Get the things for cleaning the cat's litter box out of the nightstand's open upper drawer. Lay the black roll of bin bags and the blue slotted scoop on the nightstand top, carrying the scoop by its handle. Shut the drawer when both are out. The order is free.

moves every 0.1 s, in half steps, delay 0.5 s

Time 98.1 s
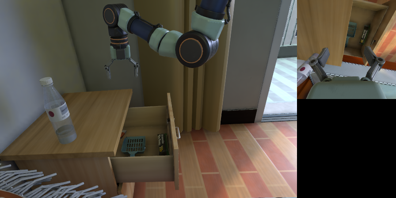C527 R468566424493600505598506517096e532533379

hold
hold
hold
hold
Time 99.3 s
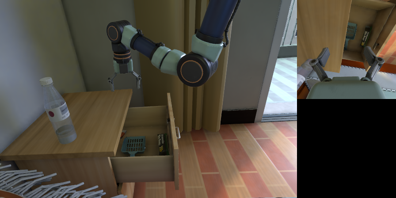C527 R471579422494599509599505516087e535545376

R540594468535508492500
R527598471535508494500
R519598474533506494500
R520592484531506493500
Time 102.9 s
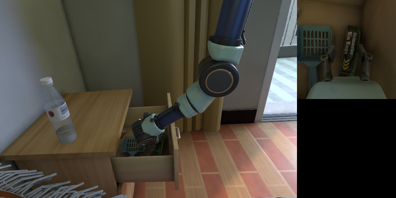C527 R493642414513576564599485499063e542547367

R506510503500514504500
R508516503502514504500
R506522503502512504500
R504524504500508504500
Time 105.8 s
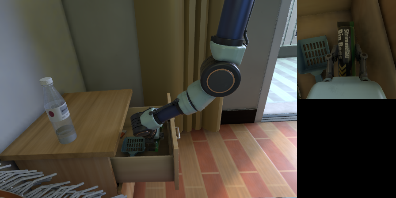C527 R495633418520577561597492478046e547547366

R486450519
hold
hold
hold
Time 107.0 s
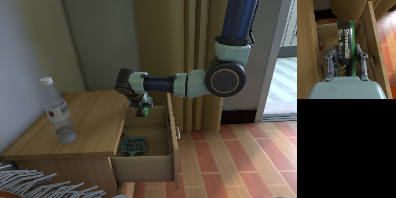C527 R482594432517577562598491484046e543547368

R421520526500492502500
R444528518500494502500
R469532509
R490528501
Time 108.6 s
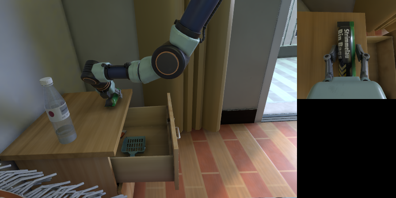C527 R449595446509576564600491495065e513537380

R505438472498500502500
R522440464494500503500
R551458453489498507500
R577484442483498508500
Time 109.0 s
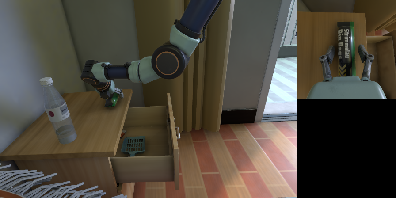C527 R449593445509576564600491495068e514537380

R592510436481498510500
R590526435481500512500
R582542434478500514500
R576558432478500514500
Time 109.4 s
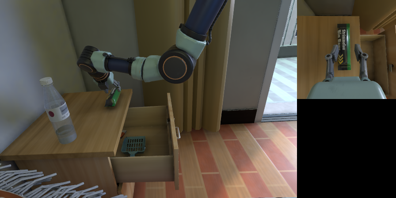C527 R456580436505580559600496497047e522541376

R564572432478498514500
R549580435478498514500
R531590439478498514500
R516596441478498514500
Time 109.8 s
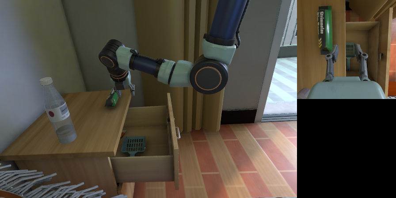C527 R472585424497587548600504498047e544547368

R498598445478498514500
R482600448481498512500
R465594452483498512500
R456588457485498510500
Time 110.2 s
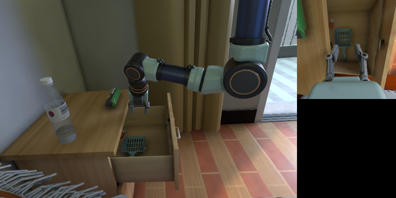C527 R483605408486594533599515498047e561547361

R455576469487498509500
R462558482
R477534491496500504500
R490512497498500502500
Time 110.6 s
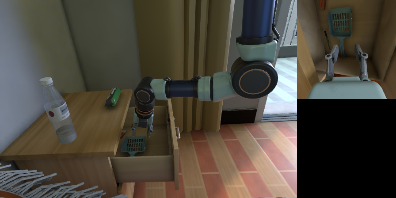C527 R480623399479595521597522497047e561547362

R500500500
hold
R498502500
R494520501
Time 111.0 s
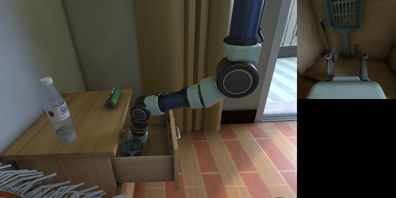C527 R472636394475596515596526495047e553547365

R490538503
R487544505
R487542505
R490536503
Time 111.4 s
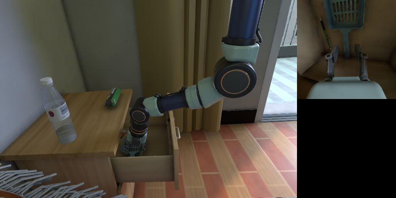C527 R472637394475596515596526496047e552547365

R494524501
R498512500
R500504500
R500500500
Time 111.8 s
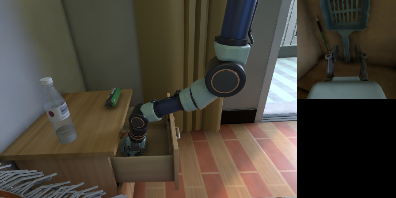C527 R470646395475596515597526496047e545547367

R500500500500500500460
R500500500500500500460
R500500500500500500460
R500500500500500500461
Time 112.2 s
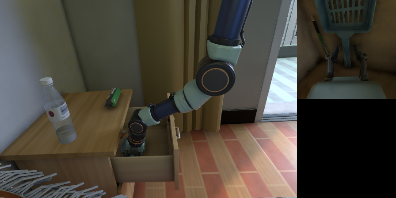C527 R469649395475596515596526496047e541547368

hold
hold
hold
hold
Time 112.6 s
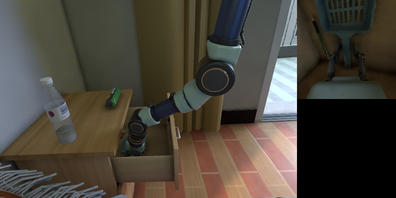C527 R469649395475596515596526496027e541547368

R510476505
R519450510
R535432514
R540420516
R544412517
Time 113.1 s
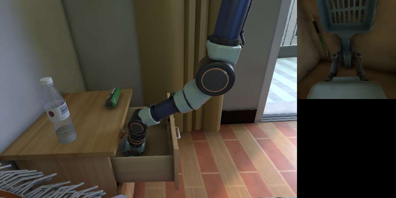C527 R469649395475596515597526496023e541547368

R548410519
R548410519
R542408521
R532408522
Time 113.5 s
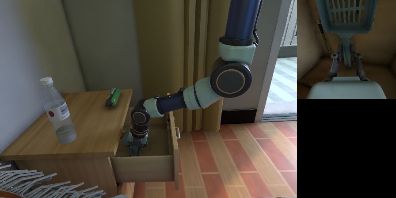C527 R476633398475596515596526496023e554547364

R524418521
R513450513
R503480506
hold
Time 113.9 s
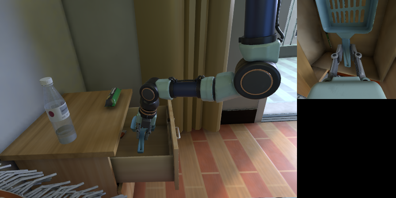C527 R486613402474596515596526496023e566546358

hold
R497464510
R492428521
R473414529
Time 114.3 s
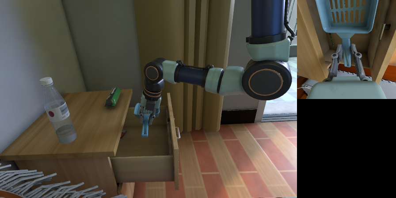C527 R488604404475596515596526496023e568546355

R452416533
R432426535
R416438533
R408452530
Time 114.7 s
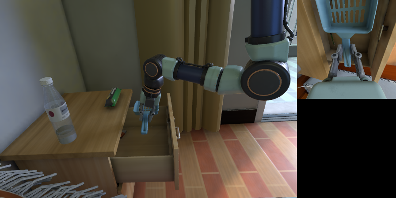C527 R487595407475596515596526496023e566546356

R402462528
R401474525
R399482525
R399490525
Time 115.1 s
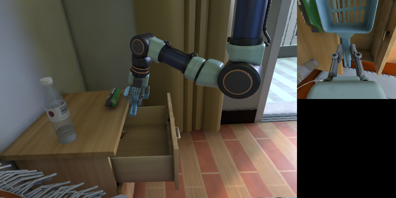C527 R474582413475596515597526495023e551547365

R397498525
R401512525
R405526526
R419544523
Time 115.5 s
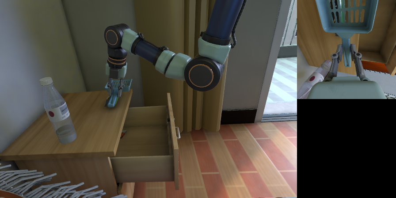C527 R453576419476596515597525495023e531544376

R437556521
R464560514
R483558508
R494548503
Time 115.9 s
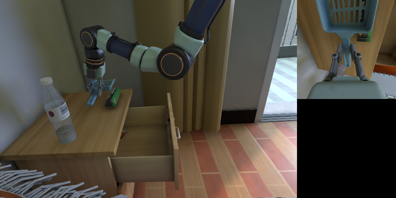C527 R431578424476596515597525496023e513536383

R498534500
R502518500
hold
R502502500
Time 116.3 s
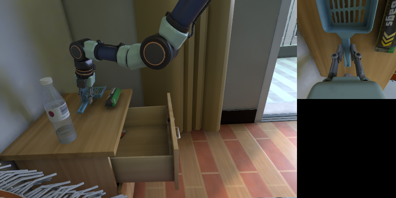C527 R421591428475596515597525496023e505530387

hold
R500500500500500500524
hold
hold
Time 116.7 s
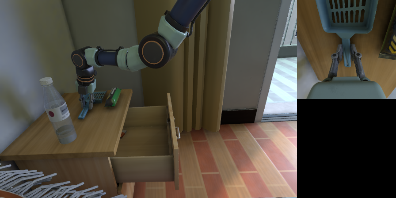C527 R421594428475596515596526496023e505530387

hold
hold
hold
hold
hold
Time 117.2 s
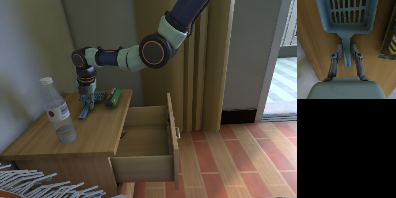C527 R421594428475596515596526496038e505530387

R506476497
R517452494
R541440490504496498500
R566438487508492499460
R589452481512490497460
R599470481515490496460
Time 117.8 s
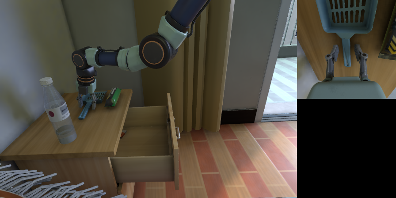C527 R422594428475596515596526496047e506531387

R605484479517488496461
R609494478517486496500
R609506478517486496500
R609512480519488496500
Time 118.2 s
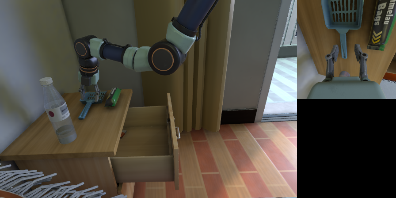C527 R432581425474595518596526500043e518539381

R607518479519488496500
R609520478519486496500
R607522479519486496500
R605526479519486496500
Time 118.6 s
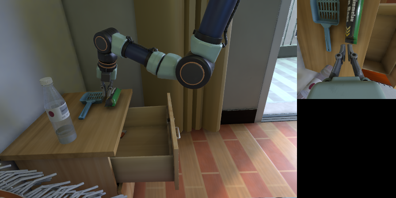C527 R454578421474593527596524513000e539546372

R605528479519486496500
R603528479519488496500
R603530477518486498500
R599532477518486498500
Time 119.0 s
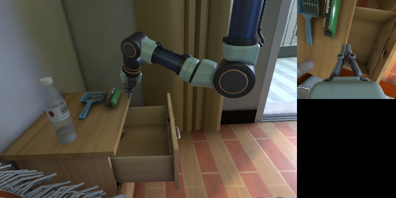C527 R477581416473589536595519525000e563547360

R599540477521486496500
R593548478521486496500
R583562477523484496500
R567572475523482496500
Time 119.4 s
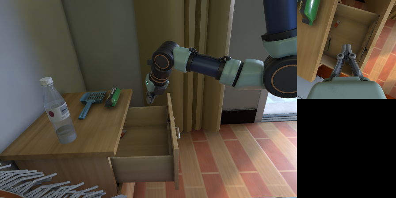C527 R499587411471584545592513537000e586539346

R540574480520486498500e488488464
R513570487514490500500e515508532
R499568494512490497500e544520595
R492560497510492497500e549524638
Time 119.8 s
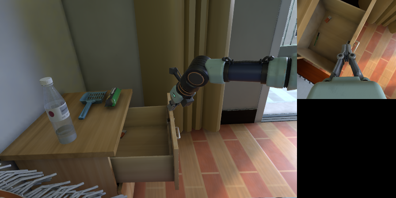C527 R520596407467578553588504548000e597527329

R486546498508494499500e531524638
R488524501506498501500e509514581
hold
hold
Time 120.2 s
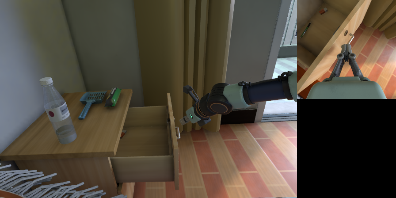C527 R527614402462571560582495557000e599527333

hold
hold
R476498501500498502500
R452500501500496504500
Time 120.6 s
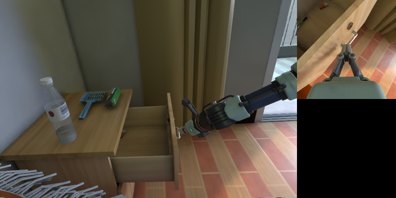C527 R525620402460568562580492560000e603530351

R425500504497494506500
R403498504497490510500
R385498504497488512500
R379496503497488512500
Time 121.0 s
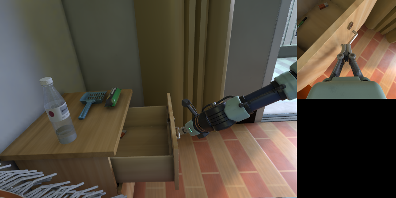C527 R525620402461568562580492559000e603531353

R383496501496488514500
R387496502496486514500
R391496500496486514500
R396494499499488512500
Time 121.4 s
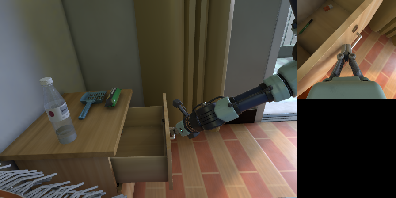C527 R507621403453567558577498564000e594537355

R403494500499490510500
R414494499497492508500
R430494498
R442496500500498504500
